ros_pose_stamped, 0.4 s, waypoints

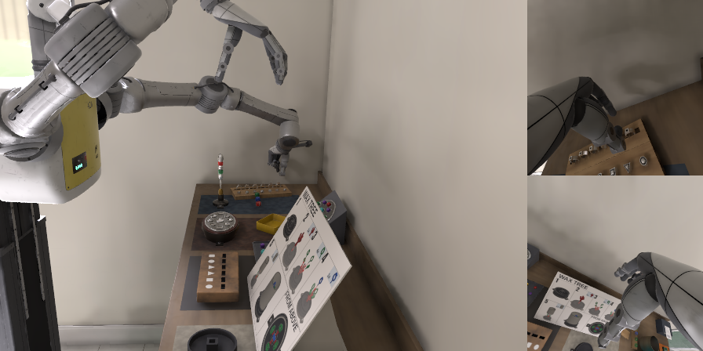R 557 -153 1358, 0 0 -100, 100 0 0, 104, tips 9 -10 133, 25 112 135, 7 113 135, -11 113 131. L 609 723 875, -4 11 -99, 39 -91 -11, 10, tips 17 -32 122, 18 -70 124, 7 -47 80, -11 -43 71. Base. Camera 642 -1147 1468, -5 95 -31, 100 6 2
right_pose: {position: {x: 0.5570, y: -0.1526, z: 1.3579}, orientation: {x: 0.707, y: 0.707, z: -0.001, w: 0.000}}
right_gripper: {position: 0.1037}
right_thumb: {thumb_x: 0.0088, thumb_y: -0.0100, thumb_z: 0.1331}
right_index: {index_x: 0.0249, index_y: 0.1122, index_z: 0.1349}
right_middle: {middle_x: 0.0065, middle_y: 0.1127, middle_z: 0.1353}
right_ring: {ring_x: -0.0114, ring_y: 0.1131, ring_z: 0.1313}
left_pose: {position: {x: 0.6093, y: 0.7233, z: 0.8751}, orientation: {x: -0.978, y: -0.201, z: 0.010, w: 0.056}}
left_gripper: {position: 0.0098}
left_thumb: {thumb_x: 0.0167, thumb_y: -0.0322, thumb_z: 0.1222}
left_index: {index_x: 0.0181, index_y: -0.0696, index_z: 0.1236}
left_middle: {middle_x: 0.0068, middle_y: -0.0469, middle_z: 0.0803}
left_ring: {ring_x: -0.0111, ring_y: -0.0430, ring_z: 0.0713}
base: {forward: 0.0000, left: 0.0000, turn_left: 0.000}

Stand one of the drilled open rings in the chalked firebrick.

right_pose: {position: {x: 0.5570, y: -0.1526, z: 1.3580}, orientation: {x: 0.707, y: 0.707, z: -0.002, w: 0.000}}
left_pose: {position: {x: 0.6099, y: 0.7233, z: 0.8346}, orientation: {x: -0.979, y: -0.197, z: 0.005, w: 0.053}}
left_thumb: {thumb_x: 0.0165, thumb_y: -0.0322, thumb_z: 0.1222}
left_index: {index_x: 0.0179, index_y: -0.0692, index_z: 0.1237}
left_middle: {middle_x: 0.0070, middle_y: -0.0468, middle_z: 0.0804}
left_ring: {ring_x: -0.0110, ring_y: -0.0431, ring_z: 0.0720}
base: {forward: 0.0001, left: 0.0000, turn_left: 0.000}
